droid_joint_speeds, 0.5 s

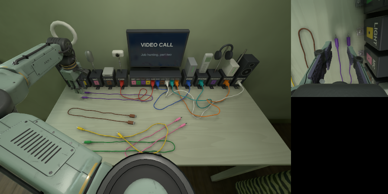R joints -73 106 103 76 -106 -81 -81, 724 365 79, 1 5 -100, 98 -17 0, 38. Torso joints 614. Base. Head 0 50. Camera 233 0 580, 65 0 -76, 0 -100 0

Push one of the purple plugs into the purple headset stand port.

[0.00, -0.03, 0.00, -0.09, 0.01, -0.02, 0.05, 0.68, 0.000, 0.000, 0.000, 0.000, 0.00, 0.00]
